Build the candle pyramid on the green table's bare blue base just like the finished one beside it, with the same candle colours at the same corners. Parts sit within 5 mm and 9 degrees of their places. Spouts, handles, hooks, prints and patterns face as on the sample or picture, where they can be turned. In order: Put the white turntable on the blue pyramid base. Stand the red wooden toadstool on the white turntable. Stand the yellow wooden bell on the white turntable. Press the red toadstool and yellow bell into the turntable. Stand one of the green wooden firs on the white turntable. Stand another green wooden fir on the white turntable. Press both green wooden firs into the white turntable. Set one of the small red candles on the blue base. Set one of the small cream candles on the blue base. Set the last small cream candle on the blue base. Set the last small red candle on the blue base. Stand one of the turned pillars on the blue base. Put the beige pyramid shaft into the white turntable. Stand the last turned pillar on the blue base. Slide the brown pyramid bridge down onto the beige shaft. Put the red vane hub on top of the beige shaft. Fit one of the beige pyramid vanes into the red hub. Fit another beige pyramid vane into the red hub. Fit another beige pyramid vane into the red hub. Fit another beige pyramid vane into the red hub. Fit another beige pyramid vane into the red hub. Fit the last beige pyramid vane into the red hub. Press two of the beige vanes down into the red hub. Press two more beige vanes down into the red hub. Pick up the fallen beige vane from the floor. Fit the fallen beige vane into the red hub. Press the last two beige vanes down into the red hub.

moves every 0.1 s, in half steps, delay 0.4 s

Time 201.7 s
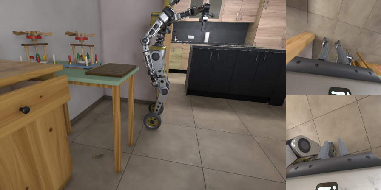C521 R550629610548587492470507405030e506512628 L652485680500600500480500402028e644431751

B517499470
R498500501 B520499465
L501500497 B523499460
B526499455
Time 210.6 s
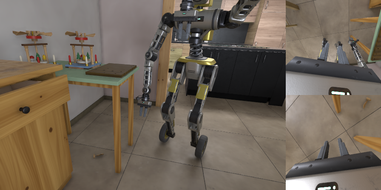C521 R503658536486593466418508557030e518539578 L554502471500600500418500558028e623447449

R454488490512498512500
R453486491513498513500
R453484489513500513500
R451480488511500514500e495490480
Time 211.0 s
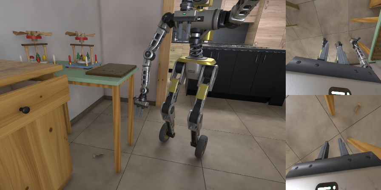C521 R494656534479595475417496556030e514536569 L554502471500600500418500558028e623447449

R452480490511500514500e495494489
R461484493509502511500e498496492
R475488494505502509500e499498494
R487494498e501498497
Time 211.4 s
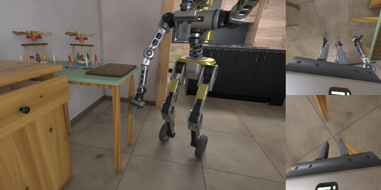C521 R483653531469594483418483554030e513533562 L554502471500600500418500558028e623447449

Re502500499
hold
R502500499
hold
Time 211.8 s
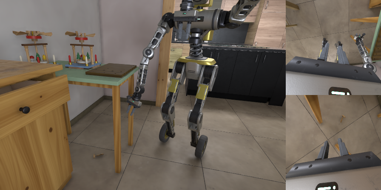C521 R477650530463592488420475554030e512533561 L554502471500600500418500558028e623447449

hold
R500504500e501504502 L500504500
R500510500e501510502 L500510500
R501518502e500518500 L500518500e500518500
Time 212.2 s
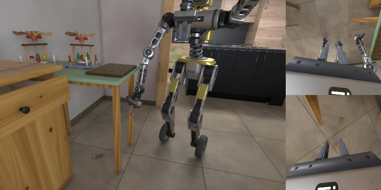C521 R477650530463592488420475554030e512533561 L554502471500600500418500558028e623447449

R500524500e500524500 L500524500e500524500
R499530498e498530501 L500530500e500530500
R500536500e497536499 L500536500e500536500
R498542501e508544498 L500542500e500542500
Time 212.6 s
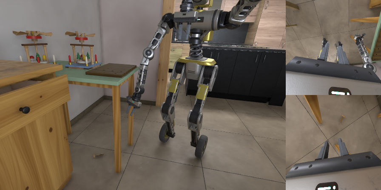C521 R477652530463592488420475554030e513535561 L554505471500600500418500558028e623449449

R499548498e529554494 L500548500e499544498
R500552500e549562491 L500550500e499544498
R502546499e521550496 L500544500e500542500
R499542498e506544499 L500542500e500542500
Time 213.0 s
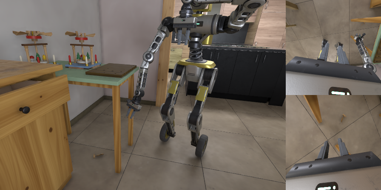C521 R477660530463592488420475554030e513543561 L554513471500600500418500558028e623457449

R497540499e497540499 L500540500e500542500
R503542501e498540501 L502540499e500540500
R500542500e503542501 L500540500e500540500
R500544500e504544500 L500542500e500542500
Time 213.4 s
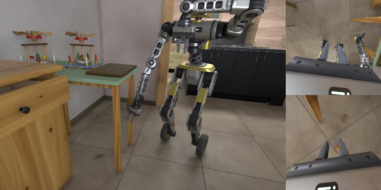C521 R477670530463592488420475554030e519554560 L554523471500600500418500558028e623467449

R500544500e502544499 L500544500e500544500
R500544500e504544500 L500544500e500544500
R500542500e494540501 L500540500e500542500
R500542500e498542501 L500542500e500542500
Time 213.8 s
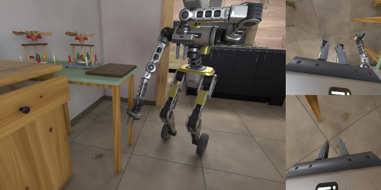C521 R477679530463592488420475554030e519564560 L554532471500600500418500558028e623476449

R497540499e498540501 L500540500e500542500
R502540499e494538501 L500540500e500540500
R500542500e506542499 L500542500e500540500
R500542500e506544499 L500542500e500542500
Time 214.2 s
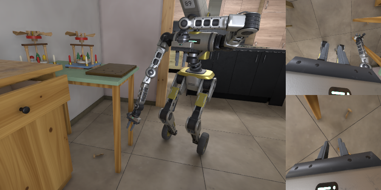C521 R477689530463592488420475554030e519573560 L554541471500600500418500558028e623485449

R500540500e498540501 L500540500e500542500
R497538499e494538501 L500538500e500540500
R500540500e491536501 L500538500e500540500
R500542500e502542499 L500542500e500540500
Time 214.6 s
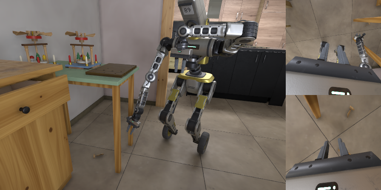C521 R477698530464592488420475554030e519582560 L554550471500600500418500558028e623494449

R500542500e500540500 L500542500e500540500
R502542499e502542499 L500542500e500542500
R500542500e506544499 L500542500e500542500
R500540500e497540502 L500540500e500540500
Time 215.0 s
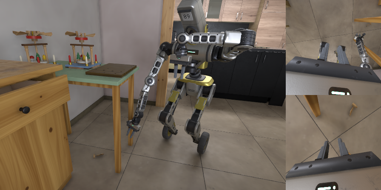C521 R477707530463592488420475554030e518591560 L554559471500600500418500558028e623503449

R500540500e496540500 L500540500e500540500
R498540501e500540500 L500540500e500542500
R500540500e500540500 L500540500e500540500
R500542500e506542499 L500542500e500540500
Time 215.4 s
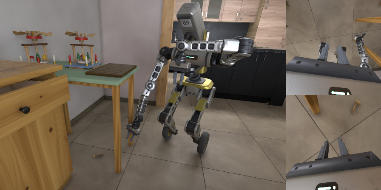C521 R477716530463592488420475554030e518600560 L554568471500600500418500558028e623512449

R500542500e504544500 L500542500e500542500
R502542499e498542501 L500540500e500542500
R500540500e496540500 L500540500e500542500
R500540500e496538500 L500540500e500540500
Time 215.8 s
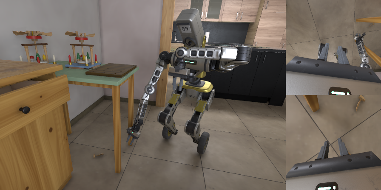C521 R477725530463592488420475554030e519609560 L554577471500600500418500558028e623521449

R500540500e500540500 L500542500e500540500
R500538500e494538501 L500538500e500540500
R500534500e477530505 L500534500e500536500
R497528499e458520507 L500528500e501532502
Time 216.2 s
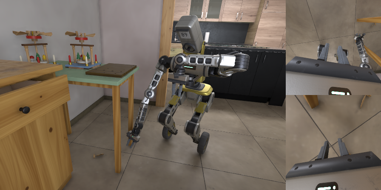C521 R477734530463592488420475554030e518618560 L554586471500600500418500558028e623530449

R498520501e468514505 L500520500e501526502
R500512500e489510502 L500512500e500516500
R500506500e502506499 L500506500
Re503502501
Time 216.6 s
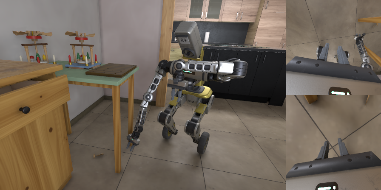C521 R477741530463592488420475554030e514624561 L554594471500600500418500558028e623538449

hold
hold
hold
hold
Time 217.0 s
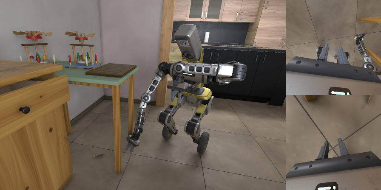C521 R477743530463592488420475554030e512626561 L554595471500600500418500558028e623540449

B506500497
B519500491
B535499484
B547499478
L498502501 B555499474
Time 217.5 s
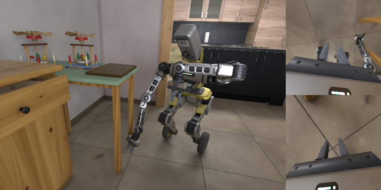C521 R477743530463592488420475555030e512626561 L553595470500600500418500558028e622540448

B557499473
R501500502 B555499474
L500500500 B548499477
B537499483
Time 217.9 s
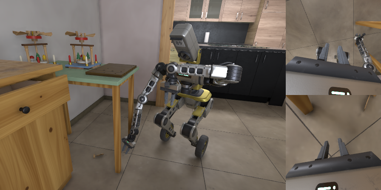C521 R464743523463592490423475559030e501626551 L537595459500600500422500563028e604540432

R499500498 B522499490
hold
hold
hold
